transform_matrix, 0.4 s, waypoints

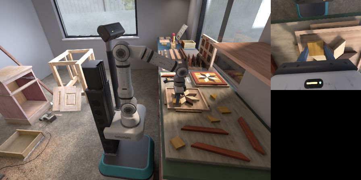R 398 30 67, -1 0 -100, -2 100 0, 53. Base. Camera 247 -730 630, -15 83 -54, 99 14 -5
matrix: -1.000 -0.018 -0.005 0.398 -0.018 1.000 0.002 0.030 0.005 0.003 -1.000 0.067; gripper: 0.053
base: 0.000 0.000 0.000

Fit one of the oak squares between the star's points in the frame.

matrix: -1.000 -0.018 -0.005 0.399 -0.018 1.000 0.003 0.032 0.005 0.003 -1.000 0.065; gripper: 0.043
